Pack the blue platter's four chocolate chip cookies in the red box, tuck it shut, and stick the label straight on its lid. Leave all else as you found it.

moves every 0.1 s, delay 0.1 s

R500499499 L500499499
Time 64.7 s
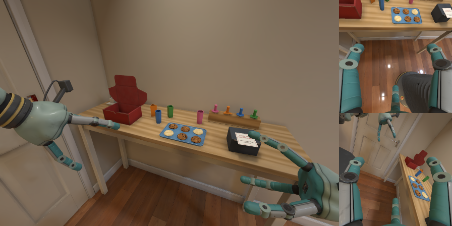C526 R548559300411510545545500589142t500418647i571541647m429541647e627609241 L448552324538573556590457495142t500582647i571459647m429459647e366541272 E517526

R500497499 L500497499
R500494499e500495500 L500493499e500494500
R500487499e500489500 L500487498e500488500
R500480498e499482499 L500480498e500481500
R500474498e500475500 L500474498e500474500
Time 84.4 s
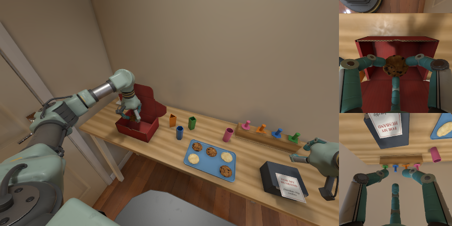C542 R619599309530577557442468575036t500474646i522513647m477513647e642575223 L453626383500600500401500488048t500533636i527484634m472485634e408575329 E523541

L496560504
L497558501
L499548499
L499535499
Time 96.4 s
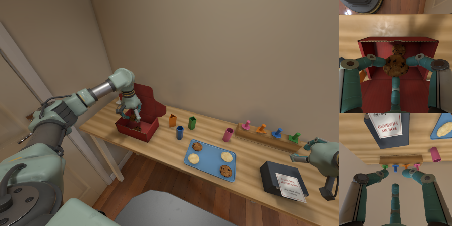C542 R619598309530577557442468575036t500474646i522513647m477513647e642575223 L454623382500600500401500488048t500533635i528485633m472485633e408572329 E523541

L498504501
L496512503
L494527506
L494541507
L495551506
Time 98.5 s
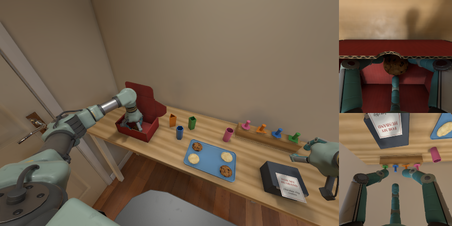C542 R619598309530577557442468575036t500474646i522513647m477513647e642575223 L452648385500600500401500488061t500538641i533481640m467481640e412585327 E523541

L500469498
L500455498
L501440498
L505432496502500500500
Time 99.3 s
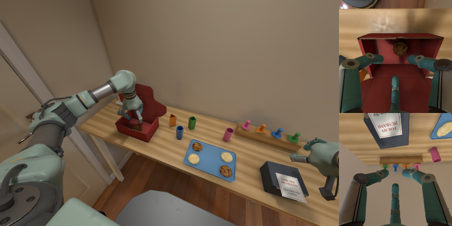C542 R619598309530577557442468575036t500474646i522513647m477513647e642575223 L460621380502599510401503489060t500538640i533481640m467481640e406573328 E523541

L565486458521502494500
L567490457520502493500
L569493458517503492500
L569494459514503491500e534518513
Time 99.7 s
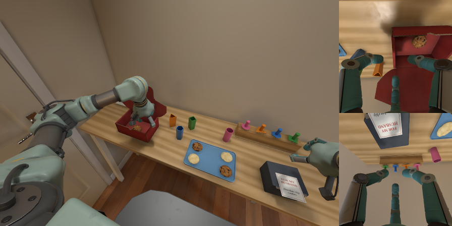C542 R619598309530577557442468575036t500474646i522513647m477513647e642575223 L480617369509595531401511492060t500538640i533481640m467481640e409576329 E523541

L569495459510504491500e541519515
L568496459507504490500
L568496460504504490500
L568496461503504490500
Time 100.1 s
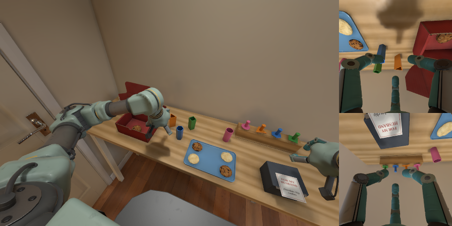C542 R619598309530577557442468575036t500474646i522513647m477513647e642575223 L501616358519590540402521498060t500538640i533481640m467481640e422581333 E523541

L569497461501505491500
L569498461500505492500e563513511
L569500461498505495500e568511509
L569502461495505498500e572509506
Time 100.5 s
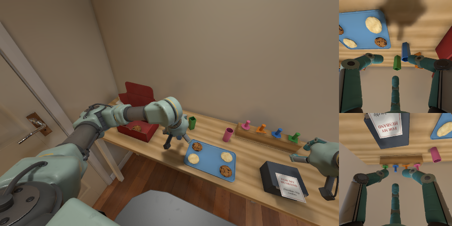C542 R618598309530577557442468575036t500474646i522513647m477513647e642575223 L522616346528588539405530502060t500538640i533481640m467481640e439584337 E523541

L569503462492505501500
L569505462490505504500
L569507462487505508500
L568509463486505510500e583491491
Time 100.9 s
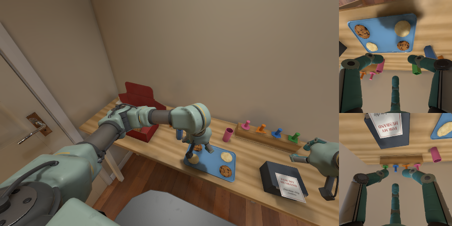C542 R618599309530577557442468575036t500474646i522513647m477513647e641575223 L540617336528591531404528504060t500538640i533481640m467481640e456584339 E523541

L568513463484505513500e583493484
L565518465483505514500e583498475
L556530470483504516500e574505470
L543540476484504516500e563512467
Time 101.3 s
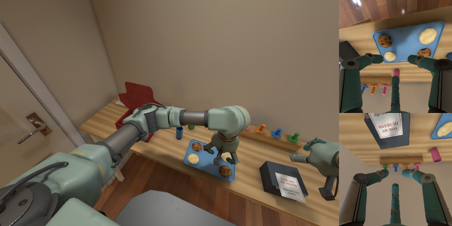C542 R618599309530577557442468575036t500474646i522513647m477513647e641575223 L562623324514598512401514506060t500538640i533481640m467481640e487581333 E523541

L526543485488503514500e545517470
L512537492491502511500
L503523497
L499512499
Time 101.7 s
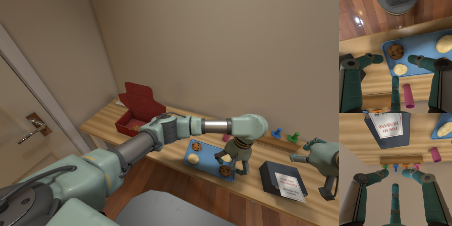C542 R618599309530577557442468575036t500474646i522513647m477513647e641575223 L569635321501600500400501508060t500538640i533481640m467481640e498585326 E523541

hold
hold
hold
hold
hold
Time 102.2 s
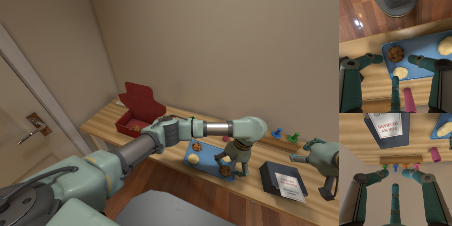C542 R618599309530577557442468575036t500474646i522513647m477513647e641575223 L569637321500600500400500508060t500538640i533481640m467481640e499586325 E523541

hold
L497498500
hold
hold
hold
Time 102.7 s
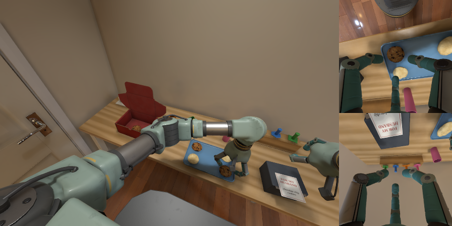C542 R618599309530577557442468575036t500474646i522513647m477513647e641575223 L569637321500600500400500508060t500538640i533481640m467481640e499586325 E523541

hold
L498504499
L498512499
L497524498
L497532498
L498534498
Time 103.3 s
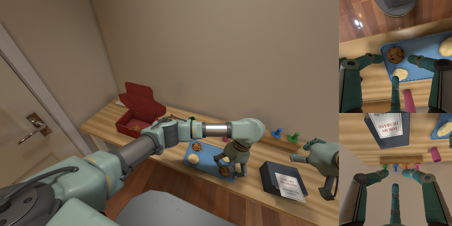C542 R618599309530577557442468575036t500474646i522513647m477513647e641575223 L568641321500600500400500508060t500538640i533481640m467481640e498590324 E523541

L498531499
L498525499
L498518499
L498511500
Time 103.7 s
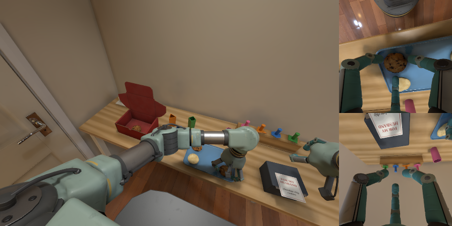C542 R618599309530577557442468575036t500474646i522513647m477513647e641575223 L568650320500600500400500508060t500538640i533481640m467481640e498595321 E523541

hold
Lt500496496i496502494m504502494
Lt500495495
Li496502494m504503494
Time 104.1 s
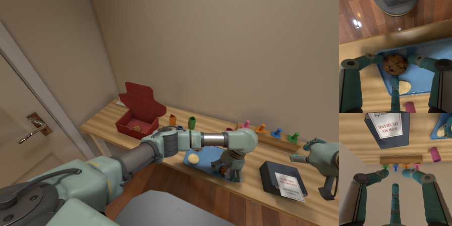C542 R618599309530577557442468575036t500474646i522513647m477513647e641575224 L568652321500600500400500508056t500537637i531482637m469482637e498596321 E523541

Lt500497498i496502497m504503497
Lt500499499i500500501m500500501
Lt500499502i498501500m502501500
Lt500500504i495502499m505502499
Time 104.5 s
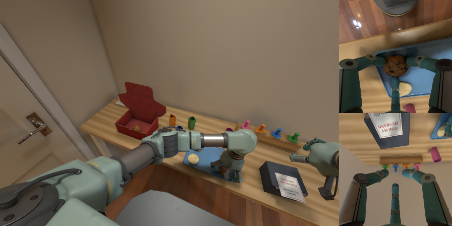C542 R618599309530577557442468575036t500474646i522513647m477513647e641575223 L568652321500600500400500508051t500534634i529483634m471484634e498596320 E523541

Lt500499503i494503497m506503497
Lt500498501i493504496m507503496
Lt500497499m506503497
Lt500496499m507503497
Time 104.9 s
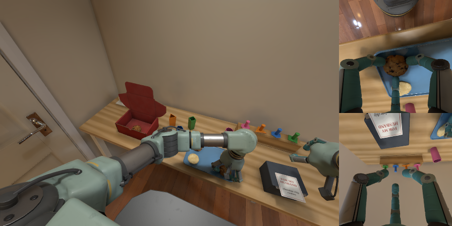C542 R618599309530577557442468575036t500474646i522513647m477513647e641575223 L568652321500600500400500508049t500534636i528484633m472485633e498596320 E523541

hold
hold
L498495499
L498489499
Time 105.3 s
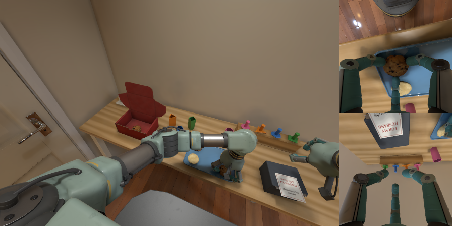C542 R618599309530577557442468575036t500474646i522513647m477513647e641575223 L568652321500600500400500508049t500534636i528485633m472485633e498596320 E523541

L498476499501499498500
L498463499502499496500t500496498m506504497e497486511
L497447499504499494500
L494435501506499491500
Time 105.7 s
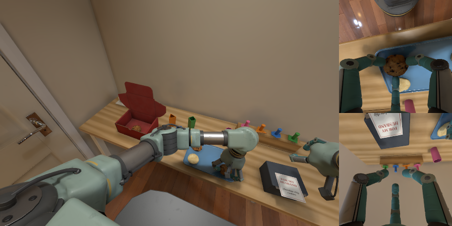C542 R618599309530577557442468575036t500474646i522513647m477513647e641575223 L568646321502600501400502507048t500533636i528485633m472485633e496592323 E523541

L482431507508499489500i494503498m506503498
L469435514511498487500
L452448522513497487500e445479532
L441461527514496487500e434490527
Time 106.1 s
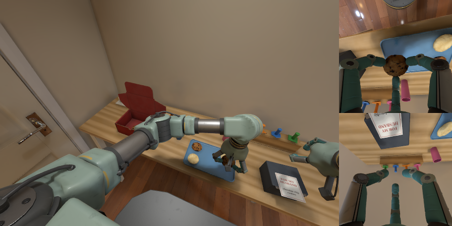C542 R618599309530577557442468575036t500474646i522513647m477513647e641575223 L563627323513599510401512506048t500533636i528485633m472485633e486582333 E523541

L433474531515495488500e425500521
L430481534515495489500e422506514
L429486535514495491500
L429489535512495493500
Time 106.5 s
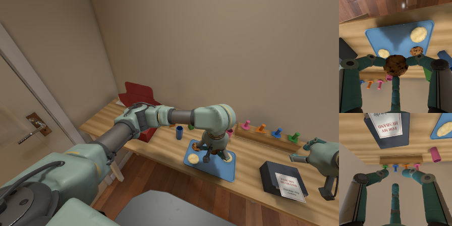C542 R618599309530577557442468575036t500474646i522513647m477513647e641575223 L545618333525593526403525504048t500533636i528485633m472485633e463583339 E523541

L429491536510495496500
L429493536508495499500e425502494
L429496536505496502500e429499491
L429498536503496505500e434497488
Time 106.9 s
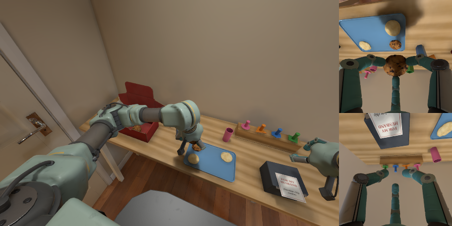C542 R618599309530577557442468575036t500474646i522513647m477513647e641575223 L525616344528589537404529502048t500533636i528485633m472485633e440583338 E523541

L429500537501495507500e439493487
L429500537500495508500e443489486
L429501537498495509500e446490484
L429502537497496509500
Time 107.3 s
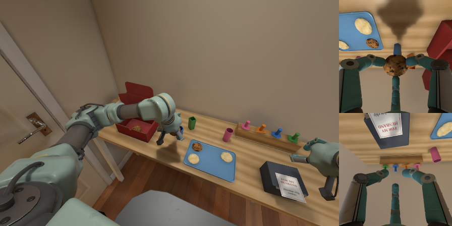C542 R619599309530577557442468575036t500474646i522513647m477513647e642575223 L503616356520590539403522498048t500533636i528485633m472485633e422581334 E523541

L430503537493496509500
L430505537489496508500
L430507537485497508500
L430508537481497507500
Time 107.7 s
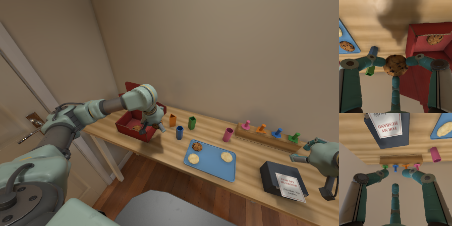C542 R619598309530577557442468575036t500474646i522513647m477513647e642575223 L482617367510594532401513493048t500533636i528485633m472485633e409576329 E523541

L432510537478498507500
L435510535477498506500
L446509528480499505500
L460506520485499503500
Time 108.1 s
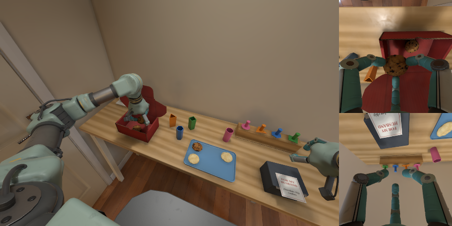C542 R619598309530577557442468575036t500474646i522513647m477513647e642575223 L462621378502599511401504489048t500533636i528485633m472485633e406573328 E523541

L476503511491499502500
L488501505
L495499501
hold
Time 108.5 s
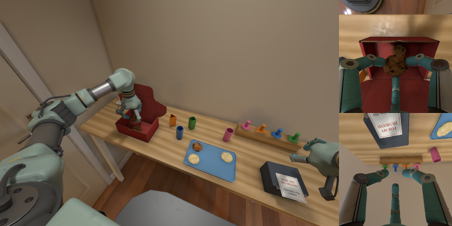C542 R619598309530577557442468575036t500474646i522513647m477513647e642575222 L454623381500600500401500488048t500533636i528485633m472485633e407572329 E523541

hold
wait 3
L501499499
hold
hold
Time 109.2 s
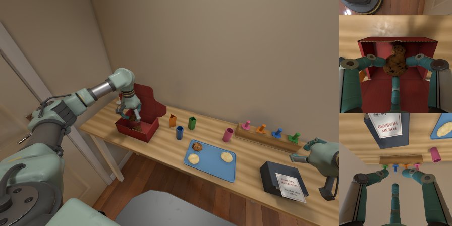C542 R619598309530577557442468575036t500474646i522513647m477513647e642575223 L454623382500600500401500488048t500533636i528485633m472485633e407572329 E523541

hold
L499504500
L497511503
L495525506e508519499
L494537508500501500500
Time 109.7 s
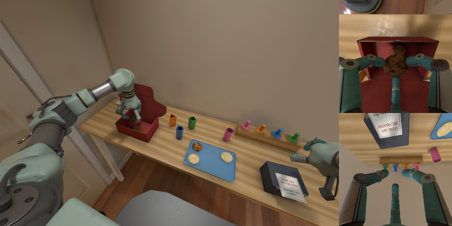C542 R619598309530577557442468575036t500474646i522513647m477513647e642575223 L453625382500600500401500487048t500533636i528485633m472485633e408573329 E523541

L495546506
L497549504
L498542501
L499533499
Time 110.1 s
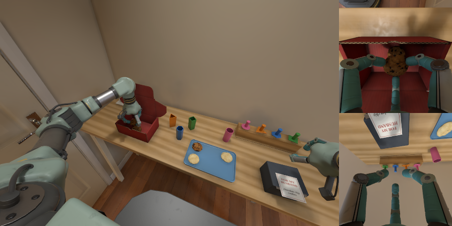C542 R619598309530577557442468575036t500474646i522513647m477513647e642575222 L452638385500600500401500488048t500533636i528485633m472485633e411582327 E523541

L499523498
L500515498t500496497i496503499m504502499
L500507499t500499500i499501500m502501500
L501500499t500501501i501500501m499500501
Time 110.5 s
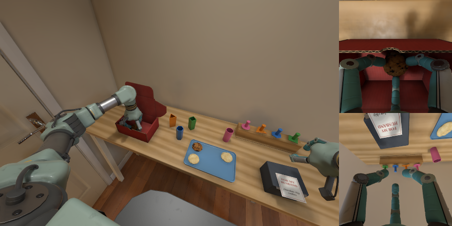C542 R619598309530577557442468575036t500474646i522513647m477513647e642575223 L452646385500600500401500488048t500533635i528484633m472485633e411585327 E523541

L500497499t500502503i502499503m498499503
Lt500504504i503498504m497498504
Lt500504505i504498505m496498505
Li503498504m497498504
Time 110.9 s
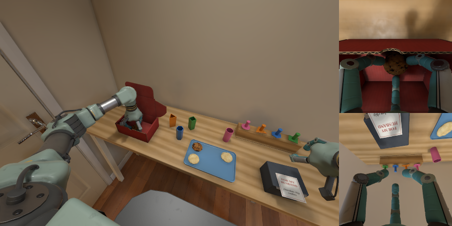C542 R619598309530577557442468575036t500474646i522513647m477513647e642575223 L452646385500600500401500488056t500537639i531483637m469483638e411585327 E523541

Lt500502502i502498503
Lm499499501
L500497499t500501499
L500492499m500499500
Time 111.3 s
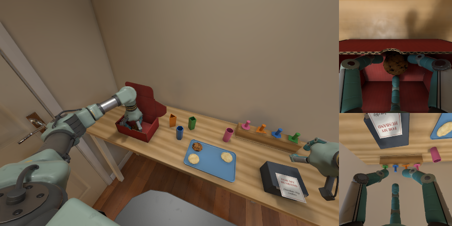C542 R619598309530577557442468575036t500474646i522513647m477513647e642575223 L452646385500600500401500488061t500538641i533481640m467482640e411585327 E523541

L500484499t500500499
L500470499
L500456499
L503442497501500499500
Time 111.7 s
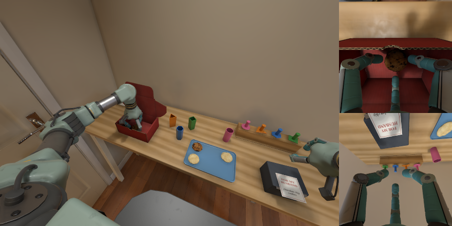C542 R619598309530577557442468575036t500474646i522513647m477513647e642575223 L452639385500600500401500488061t500538640i533481640m467481640e410581327 E523541

L508435493503500499500
L524442484509502498500
L540455474515504497500
L554471465520506496500
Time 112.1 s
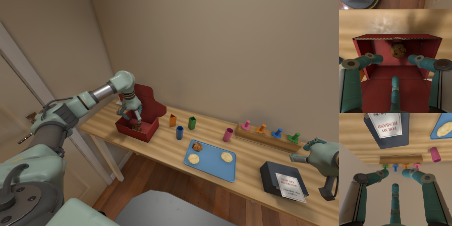C542 R619598309530577557442468575036t500474646i522513647m477513647e642575222 L456623383501600505401502489061t500538640i533481640m467481640e408574328 E523541

L562481460522506495500
L566488458522508495500e510515502
L568491458522510495500e521519507
L568492460520514495500e530521510
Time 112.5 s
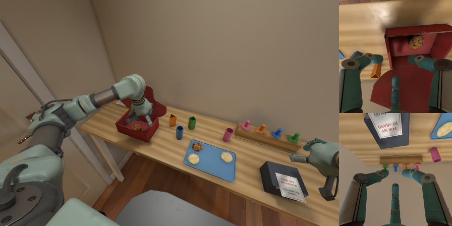C542 R619598309530577557442468575036t500474646i522513647m477513647e642575223 L476617371507595529400508499061t500538640i533481640m467481640e408576328 E523541

L569493462518517496500
L571495467512520498500
L572498472506522501500
L574502478498522504500
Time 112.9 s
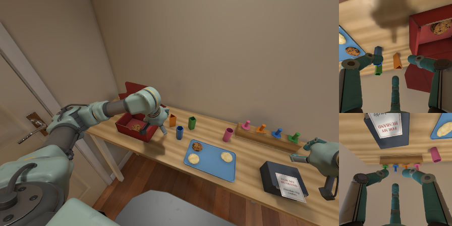C542 R619598309530577557442468575036t500474646i522513647m477513647e642575223 L498616361516590541402509519061t500538640i533481640m467481640e420581333 E523541

L575505483493521507500e575507520
L576509486488520509500
L576511489485519510500
L573514490484518511500
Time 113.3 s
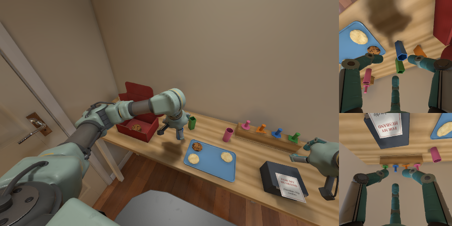C542 R619599309530577557442468575036t500474646i522513647m477513647e642575223 L517618357517593531407505536061t500538640i533481640m467481640e437582337 E523541

L568519491483517511500
L556529493483515512500
L541539495483512512500e566513488
L524541497486508510500e550517486
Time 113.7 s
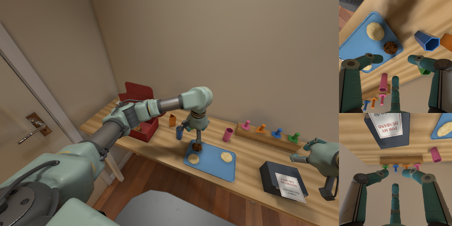C542 R618599309530577557442468575036t500474646i522513647m477513647e641575223 L539627354507599510415501552061t500538640i533481640m467481640e466582338 E523541

L511536498490505508500
L503523499494503504500
hold
hold
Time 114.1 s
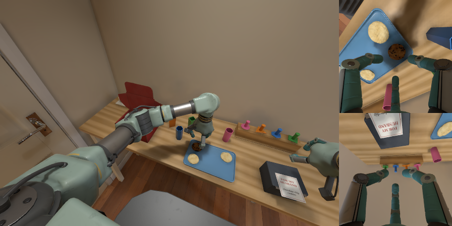C542 R618599309530577557442468575036t500474646i522513647m477513647e641575223 L542636354500600500417500556061t500538640i533481640m467481640e474586335 E523541

L499500499500500500500
L499499499
hold
hold
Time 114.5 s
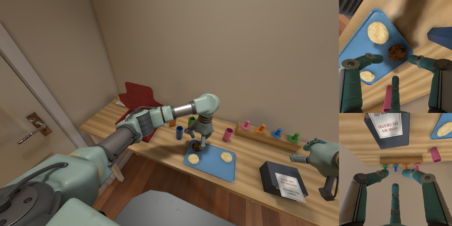C542 R618599309530577557442468575036t500474646i522513647m477513647e641575223 L542637354500600500417500556061t500538640i533481640m467481640e474586335 E523541

hold
L497498499
hold
hold
hold
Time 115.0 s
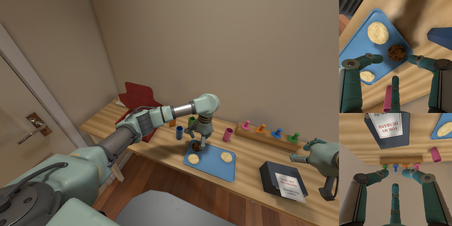C542 R618599309530577557442468575036t500474646i522513647m477513647e641575223 L542636354500600500417500556061t500538640i533481640m467481640e474586335 E523541

hold
L497505500
L496513500
L494524500
L494532500
L495534500
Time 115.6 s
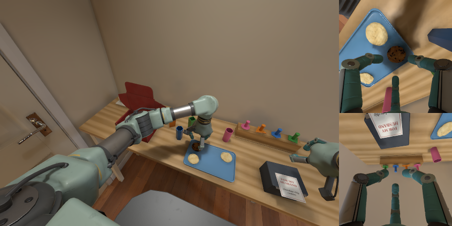C542 R618599309530577557442468575036t500474646i522513647m477513647e641575223 L541641354500600500417500556061t500538640i533481640m467481640e473590334 E523541

L496532500
L497525500
L498519499
hold
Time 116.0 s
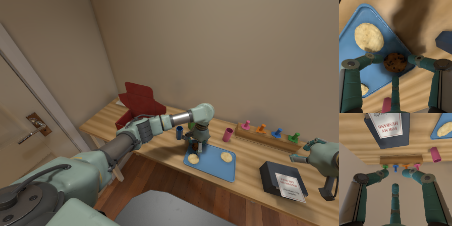C542 R618599309530577557442468575036t500474646i522513647m477513647e641575223 L540650354500600499417500556061t500538640i533481640m467481640e473594332 E523541

L498507499t500503501
Lt500501499i496502495m503502495
Lt500498495i495502494m504502494
Lm504502494
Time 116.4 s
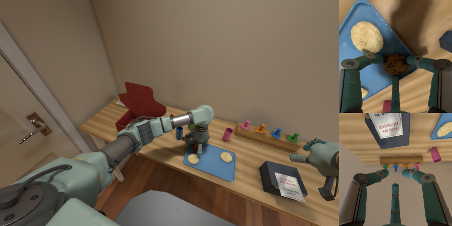C542 R618599309530577557442468575036t500474646i522513647m477513647e641575223 L540651355500600500418500557057t500535639i533482639m467482639e473595332 E523541

Lt500499496i496502496m504502496
Lt500499498i501500500m501500500
Lt500499502i499501500m502501500
Lt500500505i496502499m505502499
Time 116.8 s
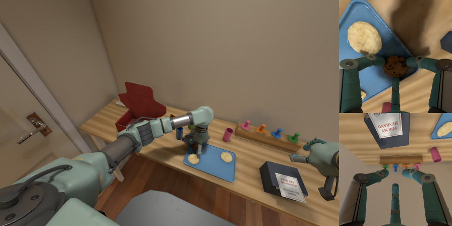C542 R618599309530577557442468575036t500474646i522513647m477513647e641575223 L540653354500600500417500556051t500533633i529484634m471484634e473596331 E523541

L498499499500500500500i494503498m506503498
Lt500499501i493503496m506504496
Lt500497498i493503496m506504496
hold
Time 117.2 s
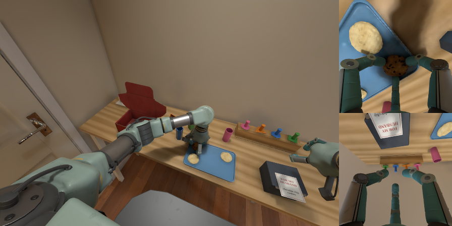C542 R618599309530577557442468575036t500474646i522513647m477513647e641575223 L540652355500600500418500557048t500532636i528484633m472485633e474596331 E523541

Lm507503497
Li494503498
hold
hold
L498495499
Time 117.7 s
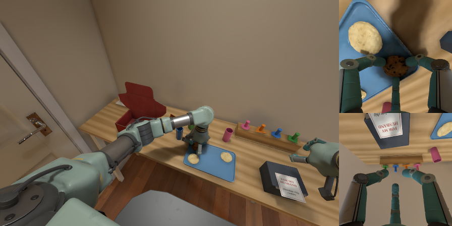C542 R618599309530577557442468575036t500474646i522513647m477513647e641575223 L540652354500600500417499557048t500532634i528484633m472485633e473596331 E523541

L498489499
L498477499501499498500
L498464499503499497500m506503498
L497448498505498495500t500496499
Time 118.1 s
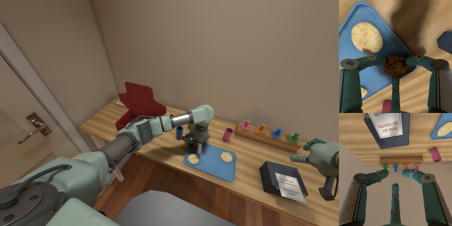C542 R618599309530577557442468575036t500474646i522513647m477513647e641575223 L540648354501600501417500556048t500532635i528485633m472485633e472594332 E523541

L493436499508497494500e482472517
L481431500511494491500i494503498e468471518
L467434501514491490500e453474516
L450446503516487488500
